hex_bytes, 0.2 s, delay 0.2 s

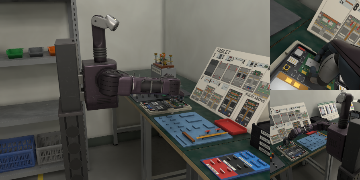R 250 551 1581, -6 97 24, 95 -2 31, 8, tips 14 24 91, 15 52 92, 6 37 58, -8 34 52, -18 33 47. Base. Camera 565, -1 28 96, 100 2 0

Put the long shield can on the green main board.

800800800800800800E118027CB80D80082D806800800800800800800800800800800800800
